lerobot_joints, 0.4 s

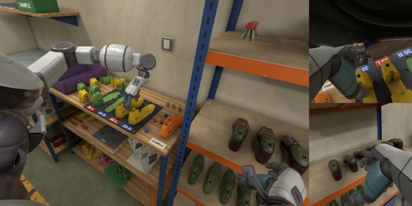R joints 71 79 -35 131 -132 49 -86, 689 -282 1081, 39 58 -71, 91 -38 19, 79, tips 21 8 153, 30 108 155, 6 108 154. L joints 131 62 -101 102 123 -105 -106, 588 364 988, 1 15 -99, 87 48 8, 68, tips 21 -15 153, 29 -104 155, 5 -101 155. Torso joints 392. Base. Camera 268 -335 1514, 47 68 -57, 84 -54 4
{"right_j1.pos": 71.3, "right_j2.pos": 79.4, "right_j3.pos": -35.2, "right_j4.pos": 131.3, "right_j5.pos": -131.8, "right_j6.pos": 48.5, "right_j7.pos": -86.1, "right_grip.pos": 67, "right_thumb_x.pos": 21.5, "right_thumb_y.pos": 8.2, "right_thumb_z.pos": 153.1, "right_index_x.pos": 29.8, "right_index_y.pos": 107.8, "right_index_z.pos": 154.8, "right_middle_x.pos": 6.0, "right_middle_y.pos": 108.2, "right_middle_z.pos": 154.4, "left_j1.pos": 131.0, "left_j2.pos": 62.2, "left_j3.pos": -101.0, "left_j4.pos": 101.8, "left_j5.pos": 122.6, "left_j6.pos": -104.8, "left_j7.pos": -106.4, "left_grip.pos": 57, "left_thumb_x.pos": 21.0, "left_thumb_y.pos": -14.8, "left_thumb_z.pos": 152.9, "left_index_x.pos": 29.3, "left_index_y.pos": -104.2, "left_index_z.pos": 154.9, "left_middle_x.pos": 5.4, "left_middle_y.pos": -101.3, "left_middle_z.pos": 154.6, "t1.pos": 391.7, "forward.pos": 0.0, "left.pos": 0.0, "turn_left.pos": 0.0}

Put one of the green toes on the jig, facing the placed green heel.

{"right_j1.pos": 71.3, "right_j2.pos": 79.4, "right_j3.pos": -35.1, "right_j4.pos": 131.3, "right_j5.pos": -131.7, "right_j6.pos": 48.5, "right_j7.pos": -86.1, "right_grip.pos": 67, "right_thumb_x.pos": 21.8, "right_thumb_y.pos": 8.0, "right_thumb_z.pos": 153.1, "right_index_x.pos": 29.8, "right_index_y.pos": 108.0, "right_index_z.pos": 154.8, "right_middle_x.pos": 6.0, "right_middle_y.pos": 108.4, "right_middle_z.pos": 154.4, "left_j1.pos": 132.5, "left_j2.pos": 68.7, "left_j3.pos": -100.0, "left_j4.pos": 89.8, "left_j5.pos": 124.1, "left_j6.pos": -102.2, "left_j7.pos": -104.1, "left_grip.pos": 61, "left_thumb_x.pos": 21.0, "left_thumb_y.pos": -11.7, "left_thumb_z.pos": 153.2, "left_index_x.pos": 30.3, "left_index_y.pos": -105.9, "left_index_z.pos": 154.9, "left_middle_x.pos": 5.5, "left_middle_y.pos": -104.0, "left_middle_z.pos": 154.6, "t1.pos": 391.6, "forward.pos": 0.2, "left.pos": 0.0, "turn_left.pos": 0.0}
